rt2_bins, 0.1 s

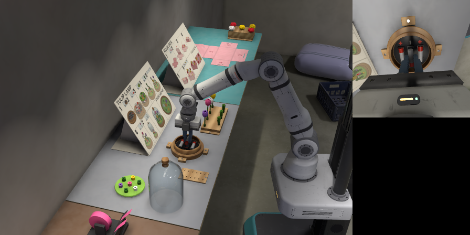R 573 -62 61, 1 0 -100, -97 24 -1, 13. Camera 546 1463 1209, 4 -83 -56, -100 -4 -1

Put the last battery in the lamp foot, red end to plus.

0 128 128 124 128 128 128 255
